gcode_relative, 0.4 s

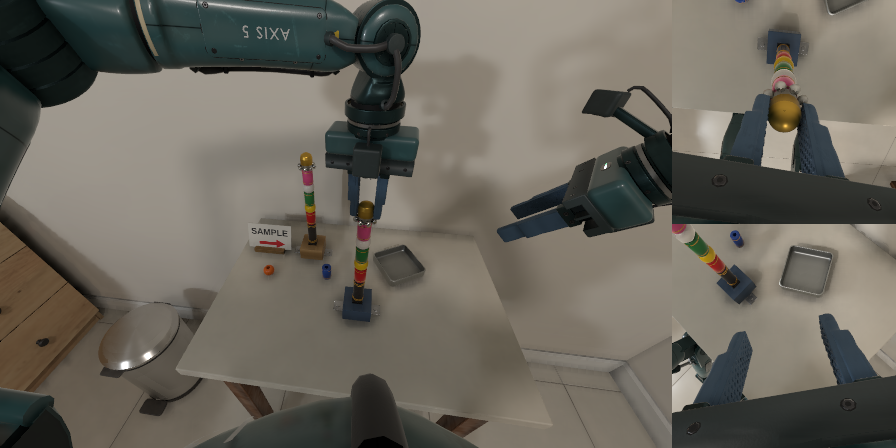R 416 -211 284, 35 48 -80, 82 -58 0, 57. L 426 1 280, 0 -1 -100, -13 -99 1, 25. Base. Camera 114 10 510, 76 9 -65, 12 -99 0

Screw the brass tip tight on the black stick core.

T2 G91 G1 X-0.4 Y-0.1 Z-1.1 A0.5 B-0.6 C-48.5 S0.0
